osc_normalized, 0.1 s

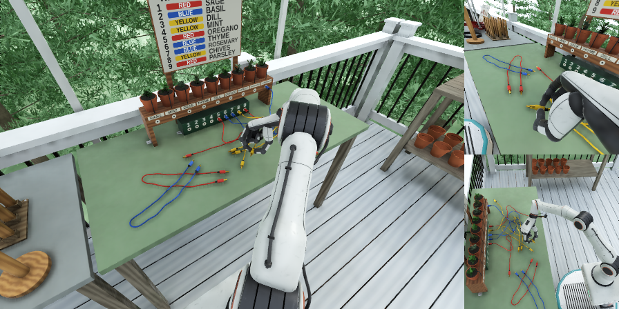R 544 -338 66, -22 39 -90, 85 52 2, 0, tips 25 51 154, 26 79 156, 9 64 90, -15 60 80, -31 59 73. Base. Head -33 44. Camera 10 110 722, 61 -39 -69, -54 -84 0

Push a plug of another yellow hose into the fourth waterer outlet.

[0.103, 0.002, 0.079, 0.006, -0.009, -0.168, 0.99, 0.003, 0.013, -0.006, 0.002, -0.010, -0.007, 0.000, 0.000, 0.000, 0.000, 0.000, 0.000, 0.000, 0.000, 0.000, 0.000, 0.000, 0.000, 0.000, 0.000]
